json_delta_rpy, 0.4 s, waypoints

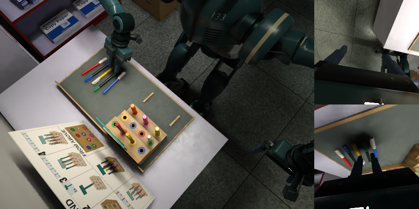R 411 -187 65, 47 -1 -89, 3 100 1, 24. L 337 474 188, 0 0 -100, 0 -100 0, 110. Base. Camera 598 267 824, -24 -25 -94, -70 72 -2

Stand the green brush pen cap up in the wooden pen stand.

{"right": {"position": {"x": 2.6, "y": -0.5, "z": -3.0}, "rotation": {"roll": -0.1, "pitch": 0.3, "yaw": 0.1}}, "left": {"position": {"x": -0.1, "y": -0.2, "z": 0.2}}, "base": {"forward": -0.1, "left": -0.1, "turn_left": 0.0}}
